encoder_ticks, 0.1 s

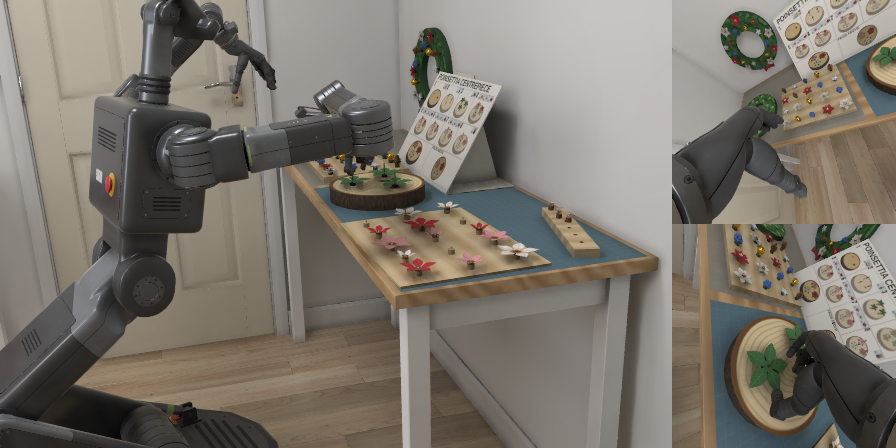R joints 107 24 -88 99 66 -71 46, 561 3 75, 5 -10 -99, 85 53 -1, 36, tips 15 12 112, 15 82 113, 6 43 74, -10 40 66, -21 39 59. L joints 117 73 -62 102 85 -98 28, 477 396 264, 0 0 -100, -100 0 0, 96, tips 15 12 123, 21 -106 124, 4 -106 125, -13 -107 122, -28 -104 102. Torso joints 157. Base. Camera -377 -1479 501, 48 82 -30, 85 -52 -5
3268,2316,1042,3173,2797,1245,2566,36,15,12,112,15,82,113,6,43,74,-10,40,66,-21,39,59,3377,2875,1341,3213,3017,932,2365,96,15,12,123,21,-106,124,4,-106,125,-13,-107,122,-28,-104,102,157,0,0,2048

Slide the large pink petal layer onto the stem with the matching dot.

3272,2396,1052,3258,2792,1218,2607,33,15,14,111,15,80,112,6,43,74,-10,40,65,-21,39,59,3378,2874,1341,3213,3017,932,2366,96,15,12,123,21,-106,124,4,-106,125,-13,-107,122,-28,-104,102,157,0,0,2048
